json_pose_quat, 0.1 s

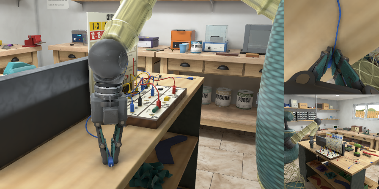R 472 246 898, 0 0 -100, -66 -75 0, 11. Base. Camera 52 684 1219, 57 -77 -27, -80 -60 2
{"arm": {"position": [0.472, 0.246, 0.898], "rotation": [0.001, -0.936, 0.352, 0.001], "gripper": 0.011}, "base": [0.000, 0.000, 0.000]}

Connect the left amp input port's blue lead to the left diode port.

{"arm": {"position": [0.473, 0.246, 0.904], "rotation": [0.001, -0.938, 0.346, 0.001], "gripper": 0.005}}
